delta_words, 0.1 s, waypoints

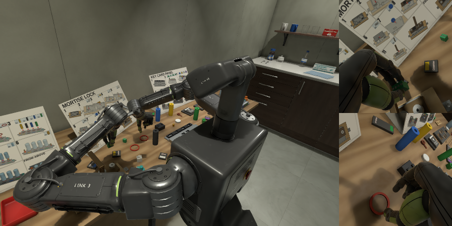R -115 627 888, -1 100 0, 40 0 92, 20, tips 15 22 124, 15 71 126, 7 43 74, -10 41 66, -21 39 60. L -231 537 642, 0 100 0, 70 1 -71, 9, tips 15 -34 124, 24 -58 125, 5 -58 125, -10 -43 56, -22 -41 51. Base. Camera 703, 3 50 87, 100 -7 0

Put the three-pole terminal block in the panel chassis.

R left 9 down 1 near 4 tipaway 1 ccw 1 close 1t500500500i500502500m500500500r500500500l500500500 L left 10 down 3 near 5 tipright 1 close 9t503480493i498511496m500508496r500500499l501501501 B533575498
